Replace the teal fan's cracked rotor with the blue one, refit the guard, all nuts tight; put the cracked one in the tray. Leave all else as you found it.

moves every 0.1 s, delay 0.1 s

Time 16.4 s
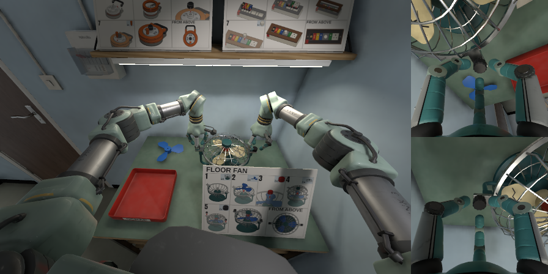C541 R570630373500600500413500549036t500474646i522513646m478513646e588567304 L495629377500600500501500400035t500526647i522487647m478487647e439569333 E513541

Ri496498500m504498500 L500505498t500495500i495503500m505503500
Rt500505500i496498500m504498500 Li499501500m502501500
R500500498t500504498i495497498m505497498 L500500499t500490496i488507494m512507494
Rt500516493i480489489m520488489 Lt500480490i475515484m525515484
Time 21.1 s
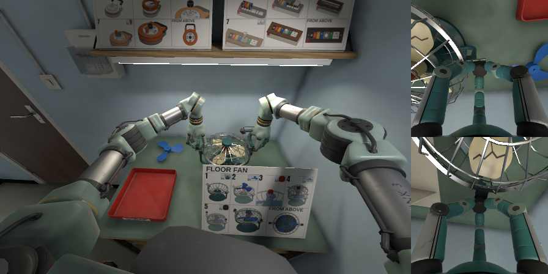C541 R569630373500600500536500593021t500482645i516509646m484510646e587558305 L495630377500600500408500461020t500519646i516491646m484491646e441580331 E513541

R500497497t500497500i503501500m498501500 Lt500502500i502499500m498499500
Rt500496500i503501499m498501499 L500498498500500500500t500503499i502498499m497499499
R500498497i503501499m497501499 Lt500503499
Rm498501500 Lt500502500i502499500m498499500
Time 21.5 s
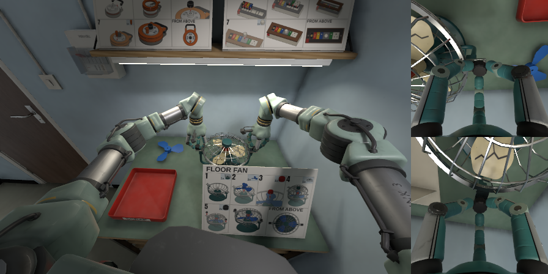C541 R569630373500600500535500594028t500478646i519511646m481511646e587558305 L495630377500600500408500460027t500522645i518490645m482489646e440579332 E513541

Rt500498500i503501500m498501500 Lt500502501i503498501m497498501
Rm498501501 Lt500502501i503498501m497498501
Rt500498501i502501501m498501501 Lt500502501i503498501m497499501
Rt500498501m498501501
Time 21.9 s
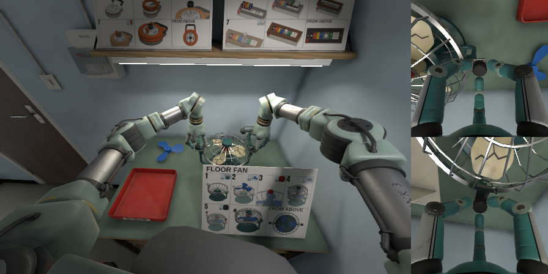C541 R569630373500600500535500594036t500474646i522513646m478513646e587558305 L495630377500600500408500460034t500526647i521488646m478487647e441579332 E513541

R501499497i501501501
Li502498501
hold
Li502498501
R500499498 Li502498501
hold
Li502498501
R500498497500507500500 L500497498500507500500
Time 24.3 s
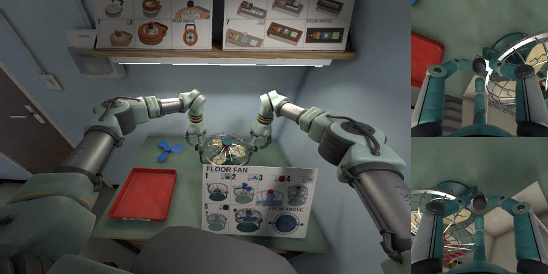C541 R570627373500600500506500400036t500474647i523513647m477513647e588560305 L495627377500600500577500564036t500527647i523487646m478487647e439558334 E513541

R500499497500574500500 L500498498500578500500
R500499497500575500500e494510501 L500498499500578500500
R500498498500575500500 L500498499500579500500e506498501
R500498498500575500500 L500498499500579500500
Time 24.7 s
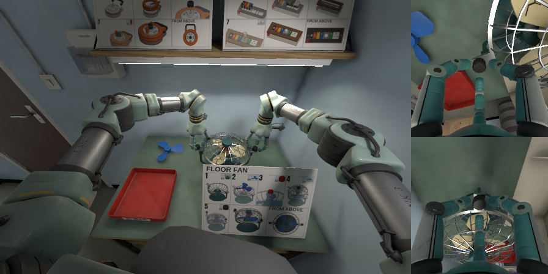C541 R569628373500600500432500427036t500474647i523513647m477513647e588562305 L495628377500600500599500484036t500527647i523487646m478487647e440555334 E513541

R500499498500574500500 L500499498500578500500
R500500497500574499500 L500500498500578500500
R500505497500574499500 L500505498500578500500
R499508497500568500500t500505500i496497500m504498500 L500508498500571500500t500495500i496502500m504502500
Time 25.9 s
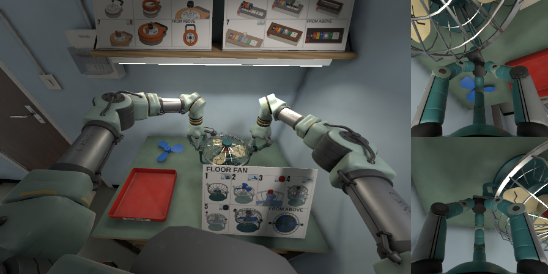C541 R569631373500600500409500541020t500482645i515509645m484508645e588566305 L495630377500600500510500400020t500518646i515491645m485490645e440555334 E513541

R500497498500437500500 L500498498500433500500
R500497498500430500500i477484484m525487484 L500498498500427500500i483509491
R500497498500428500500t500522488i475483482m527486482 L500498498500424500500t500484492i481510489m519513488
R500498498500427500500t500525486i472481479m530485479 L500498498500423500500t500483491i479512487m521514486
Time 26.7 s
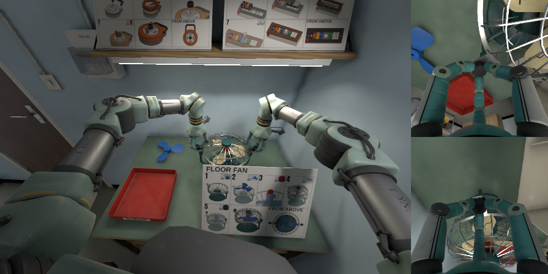C541 R569631373500600499448500414019t500482645i515509645m485509645e587563305 L495630377500600500600500506019t500518645i515491645m485491645e439559334 E513541

R499498497500426501500 L500497498500422500500t500484492i479511488m520514487
R500498497500426501500t500522487i474482480m528485481 L500497498500423501500
R500498497500427500500 L500498498500423501500
R499497497500427500500 L500498498500423500500
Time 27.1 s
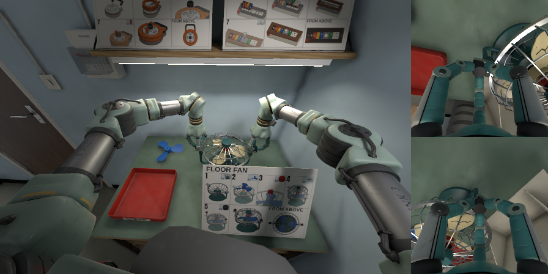C541 R569630373500600500526500403020t500482645i515509645m485509645e588561305 L495630377500600500562500579020t500518646i515491645m485491645e439562333 E513541

R499498497500427500500 L500498498501423500500t500485492i481510488m519513488
R499498497500427500500 L500498498500422500500i481510489m519512489
R499498497500427500500 L500498498500422500500e506517500
R500498497500426501500 L500498498500422500500
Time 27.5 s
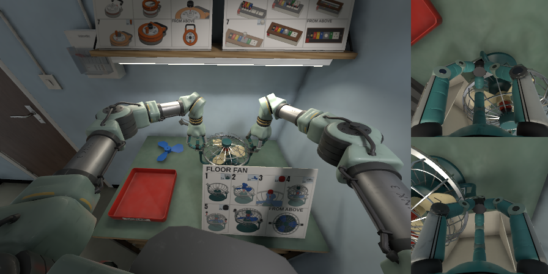C541 R569630373500600500587499450020t500482645i515509645m485509645e587560305 L495630377500600500482500598020t500518646i515491645m485491646e438566333 E513541

R500498497500426501500 L500498498500423500500
R500497497500426500500 L500498498500423500500
R500497497500427500500 L500498498500423500500
R500498497500427500500 L500498498500423500500
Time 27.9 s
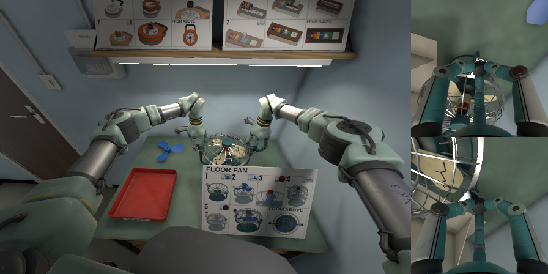C541 R569630373500600500596500528020t500482645i515509645m485509645e587559305 L495630377500600500415500553020t500518646i515491645m485491646e438571333 E513541

R500498497500427500500 L500498498500423500500
R500498497500433500500 L500498498500429500500
R500498497500453500500 L500498498500450500500t500486493i482510490m518512489
Rt500515493i482487489m520490489 Lt500490496i488506494m512508493
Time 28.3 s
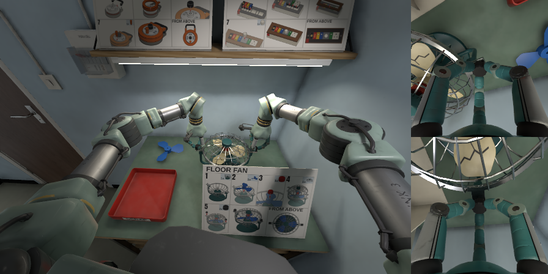C541 R569630373500600500550500587020t500482645i515509645m485509645e587558305 L495630377500600500403500475020t500518645i515491645m485491646e439575332 E513541

R500497497t500504499i495497498m505497498 L500497498t500498499i497502499m503502499
Rt500499500i501500500m499500500 Lt500501500i501500500m499499500
R500497497500499500500t500498500i502501500m498501500 L500497498t500502500i502499500m498499500
Rt500497499i503501499m498502499 Lt500503500i503498500m497499500
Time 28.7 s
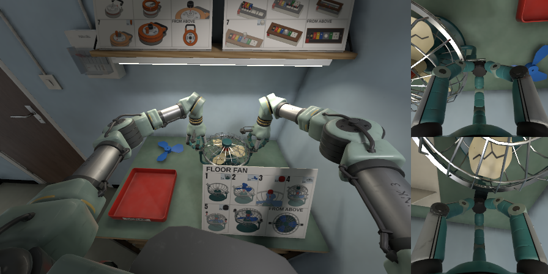C541 R569630373500600500537500593024t500480646i516510646m482509646e587558305 L495630377500600500408500460023t500520646i517490646m483490646e439575332 E513541

Rt500497499m498502499 Lt500504500i504498500m496498500
Ri502501500 Lt500505500i504498500m496498500
Rt500498501i503502501m498501501
Rt500498501i503502501m498502501 Li502499500m498499500
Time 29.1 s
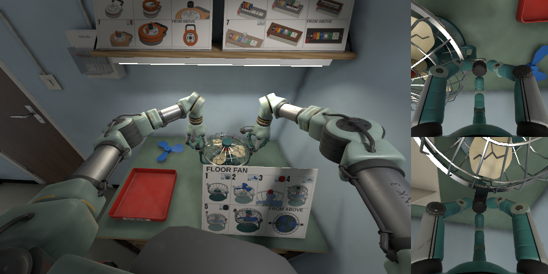C541 R569630374500600500537500593029t500477645i519511645m480511645e587558305 L495630377500600500408500460032t500524646i521488646m479488646e439575332 E513541

Rt500497501i503502501m497502501
R500499497500501500500m498501501 Li501499501
R500495497500516500500i502501501e496506502 L500495499500517500500t500501501i501499501
R500491497500538500500 L500491499500540500500m499500500
R500490497500557500500 L500490499500560500500
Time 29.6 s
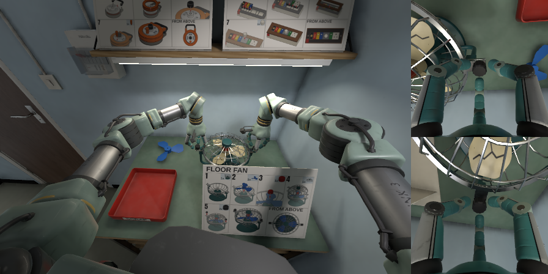C541 R569629373500600500544500590036t500474646i522513647m478513646e587558305 L495630377500600500405500468036t500526647i523487647m478487646e439573332 E513541

R500493497500568500500 L500492499500571500500
R500495497500572500500 L500495498500576500500
R500497497501574500500 L500497498500577500500
R500498497501574500500 L500498498500578500500
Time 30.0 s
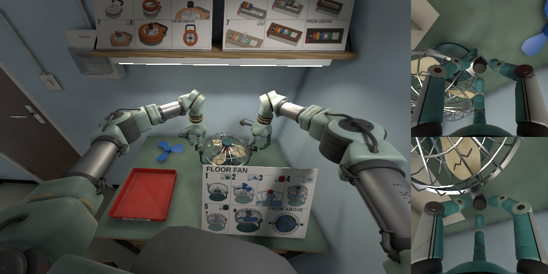C541 R569628373500600499592500539036t500474646i523513647m478513646e587558305 L495628377500600500409500542037t500527647i523487647m477487646e439568333 E513541

R500499497500574500500 L500498498500578500500
R500499498500574500500 L500498499500578500500
R500499498500574500500 L500498499500578500500e505491501
R500498498500574500500 L500498499500578500500
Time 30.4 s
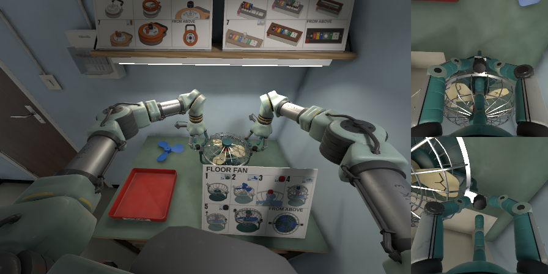C541 R569628373500600500592500460036t500474646i523513647m478513646e588559305 L495627377500600500471500596037t500527647i523487647m477487646e439563333 E513541

R500498497500574500500 L500499498500578500500
R500498497500574500500 L500498498500578500500
R500498497500574499500 L500498498500578499500
R500499497500574499500 L500498498500578499500
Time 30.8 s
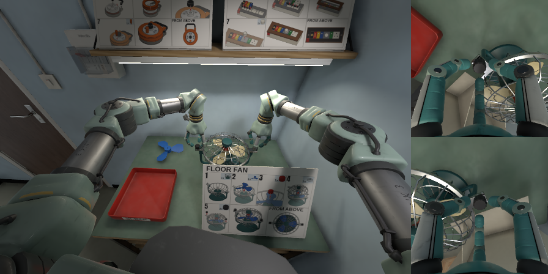C541 R569627373500600500535500406036t500474646i523513647m478513646e588559305 L495627377499600500553501585037t500527647i523487647m477487646e439559334 E513541

R500499497500575500500 L500499498500578500500
R500499497500575500500 L500499498500578500500
R500499497500575500500 L500498498500579500500
R500499497500574500500 L500498498500579500500
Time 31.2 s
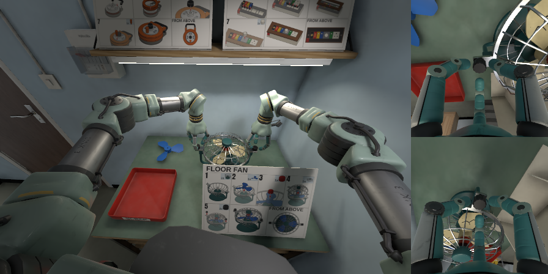C541 R569627373500600500456500410036t500474646i523513647m478513646e588561305 L495627377500600500599500516037t500527647i523487647m477487646e440556334 E513541

R500499498500574500500e493510501 L500498499500578500500
R500498497500574500500 L500499499500578500500e507497501
R500498497500574500500 L500499499500578500500
R500503497500574499500 L500503498500578500500
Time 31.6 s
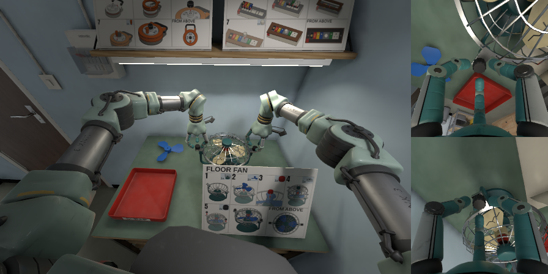C541 R569627373500600500405500470036t500474646i523513647m478513646e588564305 L495627377500600500577500436037t500527647i523487647m477487646e440554334 E513541

R500508498500573499500t500501500i498499500m501499500 L500507498500578500500t500497500i498501500m501500500
R500509498500558500500t500504500i495497500m504498500 L501508498500561500500t500494500i495503500m504502500
Lt500494500
R500502497500514500500t500504500i495497499m504498500 L500502498500515500500t500495500i495503500m504502500
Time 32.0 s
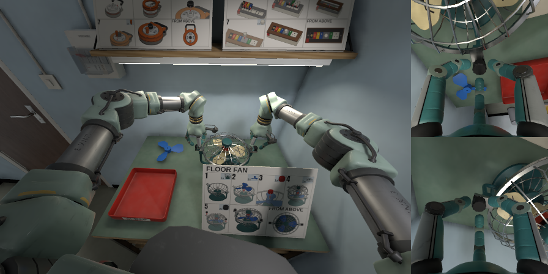C541 R569630373500600500409500541031t500476646i520512647m479512646e588566305 L495629377500600500511500401031t500523647i520488647m479488646e441554334 E513541

R500499497500502500500i498499499m502499500 L500500498500503500500m504502500
R500499497500498500500t500511496i485491493m514492493 L500499498500498500500t500494498i494504497m506503498
R500498497501496500500t500523488i471483480m529483480 L500499499500495500500t500499499i499501500m502501500
R500498498501481500500t500524486i470483478m530483478 L500499499500480500500m502501500
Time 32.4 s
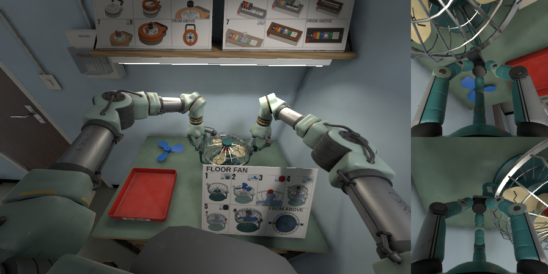C541 R569630373500600499411500546022t500481646i515509646m484510646e588567305 L495630377500600500505500400023t500519647i517490646m482489646e441554334 E513541

R500498498500460500500t500521488i473485481m526485482 L500498499500458500500
R500498498500443500500t500520489i475486482m525486483 L500498498500440500500m502502500
R500497498500433500500t500519490i476485483m525487484 L500498498500429500500t500498500
R500497498500429500500i476484483m526487483 L500499498500425500500i499500499
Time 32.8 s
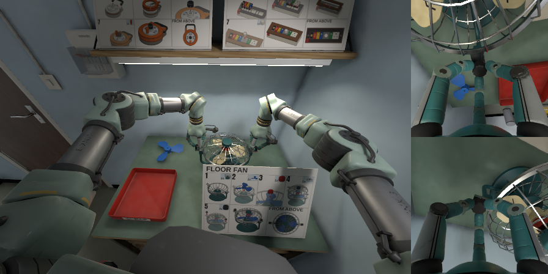C541 R569630373500600500400500506020t500482645i514509645m484508645e588565305 L495630377500600500547500412024t500520647i517491647m483489647e440555334 E513541

R500497498500427500500t500522488i473482480m528485480 L500499498500423500500i498500499m502503499
R500498498500427500500t500524486i471481476m531484477 L500499498500423500500t500498499
R500497498501426500500i471481477m530484478 L500499498501423500500e501513501
R500497498501426500500 L500499498501423500500m502504499
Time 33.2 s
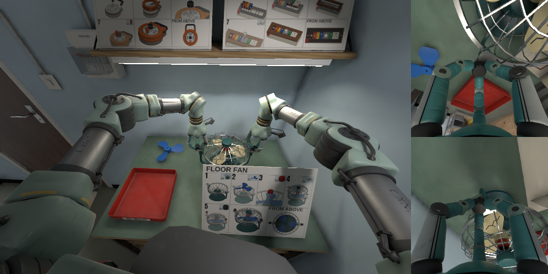C541 R569630373500600499425500434019t500482645i514509645m484508645e588563305 L495630377500600500597500475023t500519647i517491647m483489647e440557334 E513541

R499497498500426500500t500523487 L500499498500422500500
R499497498500427500500 L500498498500422500500i497500499m502504498
R499497498500427500500 L500498498500422500500
R499497498500427501500i472482478m529485479 L500499498500423500500
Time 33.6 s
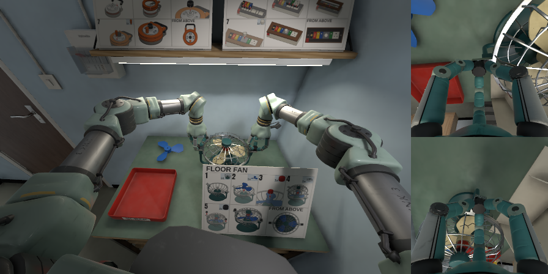C541 R570630373500600500496500400019t500482645i514509645m484508645e588562305 L495630377500600500583500556023t500519647i518490647m483490647e439560334 E513541

R499497498500427501500 L500498498500423500500i496500499
R499497498500427500500 L500498498500423500500m502504499
R499498497500426500500 L500498498500423500500e505516500
R499498497500426500500 L500498498500422500500
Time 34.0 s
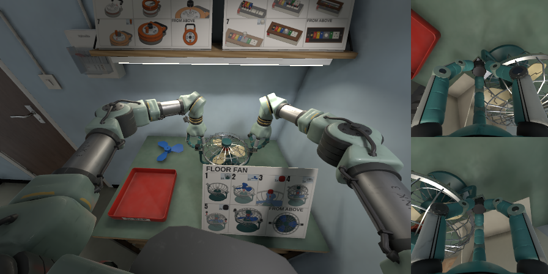C541 R570630373500600500568500427019t500482645i514509645m484509645e587560305 L495630377500600500514500599023t500519647i517490647m483490647e438564333 E513541

R499497497500426500500 L500499498500422500500
R499497497500427501500 L500499498500422500500i496500498
R499497497500427501500t500521488i473481479m529485480 L500499498500423500500i495500498
R499498497500427500500 L500498498500423500500
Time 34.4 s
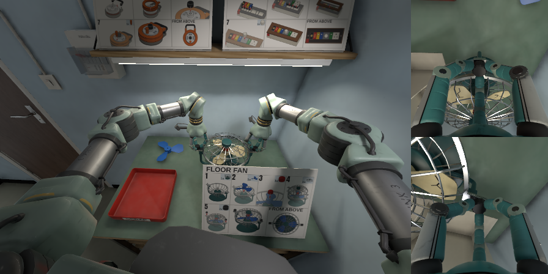C541 R570630373500600500600500498019t500482645i514509645m484509645e587559305 L495630377500600500435500576023t500520647i517490647m483491647e438569333 E513541

R499498497500427500500 L500498498500423500500
R499498496500426500500 L500498498500423500500t500497499
R499498497500427500500 L500499499500423500500m503502498
R500498496500442500500 L500498499500439500500i496501499
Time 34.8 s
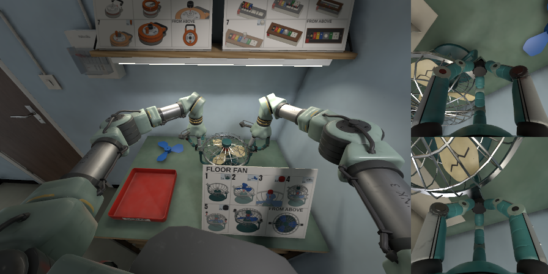C541 R569630373500600500571500570020t500482645i514509645m484509645e587558305 L495630377500600500400500503023t500520647i516490646m483491647e439573332 E513541

R500498496500464500500t500520489i475483481m527487482 L500499498500462500500t500499499i498500499m502501498
R500497497t500509496i488492493m513494494 L500498498t500505499i504497499m496498499
Rt500499500i500500501m500500501 Lt500507499i505496499m495497499
R500497497t500498500i501501500m499501500 L500497498t500507499i505496499m494497499
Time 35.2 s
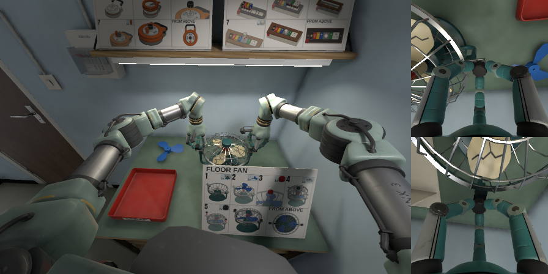C541 R569630373500600500537500593021t500481645i514509645m484509646e587558305 L495630377500600500408500461027t500522646i518489646m481490646e439575332 E513541

Rt500497500i502501500m498501500 Lt500503501i504498501m496497501
Rt500497500i503501499m498502499 Li504498501m498498501
Rm498501499 Li504499502
Rt500499500
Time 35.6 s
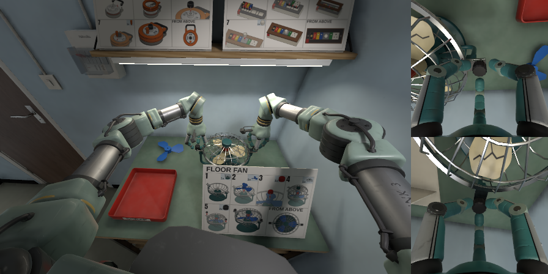C541 R569630374500600500537500593027t500478645i517511645m481511646e587558305 L495630377500600500408500460037t500527647i522487646m477487646e439574332 E513541

Rt500499500i504502500m498501500
Rt500498501i504502501m498502501
Rt500497501m498502501
Ri502501501 Li501498501
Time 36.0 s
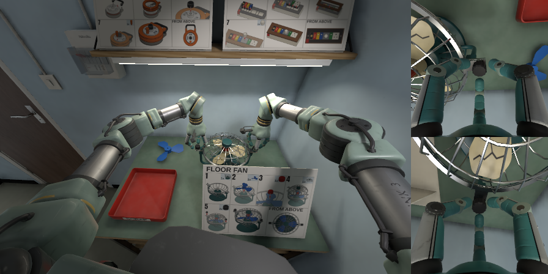C541 R569630374500600500537500593035t500475646i522513646m478513646e587558305 L495630377500600500408500460038t500527647i524487647m477487646e439574332 E513541

L501499499
Ri501500500
Rm499500500
Rt500499500i501500500 Li500498500
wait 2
R501493497500525500500 L501495498500522501500
R501489497500549500500e497503501 L501491498500545501500
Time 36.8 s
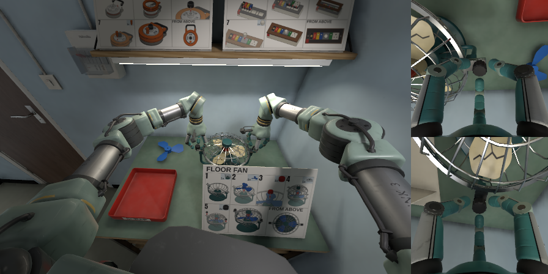C541 R569630374500600500541500591037t500473646i523513646m477513646e587558305 L495630377500600500407500464038t500527647i523486647m477487646e440574333 E513541

R501489497500569500500 L500490498500563500500i500499500
R501493497500577500500 L500492498500570500500i499501500
R500496497500579500500 L499495498500573500500
R500498497500580500500 L500497498500574500500
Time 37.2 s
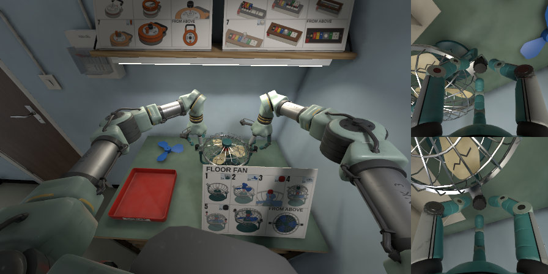C541 R570627373500600500593500536037t500473646i523513646m477513646e587558305 L495627377500600500406500534038t500527647i523486647m477487646e439568333 E513541

R500499497500581500500 L499498499500574500500
R500499497500581500500 L500499499500574500500e504491501
R500498498501581499500 L500499499500574500500
R500498497500581499500 L500499498500574500500
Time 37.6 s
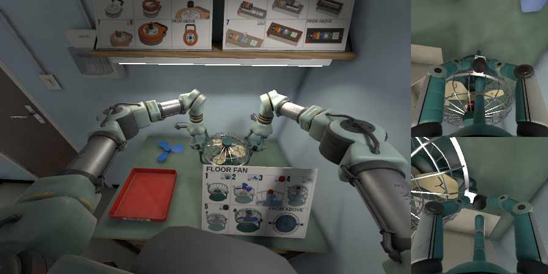C541 R570627373500600500587500451037t500473646i523513646m477513646e588559305 L495627377500600500460500592037t500527647i523486647m477487646e439564333 E513541

R500498497500581500500 L500498498500574500500
R500498497500581500500 L500498498500575500500
R500499497501581500500 L500498498500575500500
R500499497500581499500 L500499498500575500500
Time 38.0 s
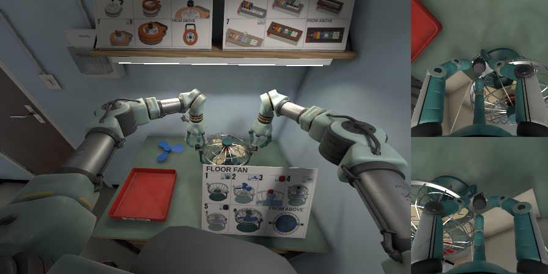C541 R570627373500600500518500402037t500473646i523513646m477513646e588559305 L495627377500600500539500592037t500527647i523486647m477487646e439560334 E513541

R500499497500581500500 L500498498500574500500
R500499498500581500500 L500498498500574500500
R500499498500581500500 L500498499500574500500
R500499498500581500500 L500498498500575500500
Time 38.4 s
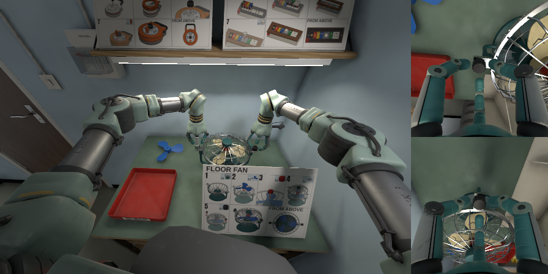C541 R570627373500600500436500424037t500473646i523513646m477513646e588561305 L495627377500600500594500535037t500527647i523486647m477487646e439557334 E513541

R500498497500581500500e493511503 L500499498500575500500
R500499497500581500500 L500499498500572500500
R500504497500581499500 L500504498500559500500
R500509497500577499500t500504500i497498500m503499500 L500508499500543500500t500495500i496503500m503502501
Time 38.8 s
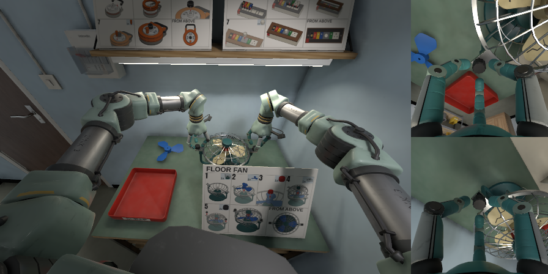C541 R570627373500600500400500501037t500473646i523513646m477513646e588564305 L495628377500600500592500460037t500527647i523486647m477487646e440555334 E513541

R500508497500556500500i496498500m504498500 L500508499t500494500i495503500e505511501
R500505497500531500500t500504500 L500505499500510500500t500494500i495503500m504502500e505510501
R500501498501511500500t500504500i496498500m504498500 L500502498500501500500t500496500i496502500m505503500
R500499498500501500500t500503499i496497498m504498498 L500499498500498500500t500491496i488507494m513507494
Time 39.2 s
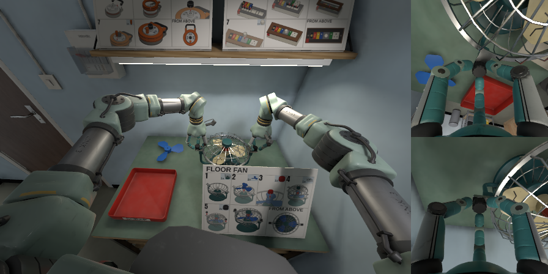C541 R570630373500600500412500547028t500478646i519511646m481511646e588567304 L495630377500600500582500442026t500520647i518490647m480489647e440557334 E513541

R500499497500498500500t500515494i481489490m519489490 L500499498500496500500t500481491i477513486m524514486
R500499497500493500500t500505498i494496497m506496497 L500498498500493500500t500499500i500501500m502501500
R500498497500473500500t500515493i481489489m519489489 L500498498500476500500t500501501i501499501
R500498497500450500500t500525485i469483477m530483477 L500498498500457500500
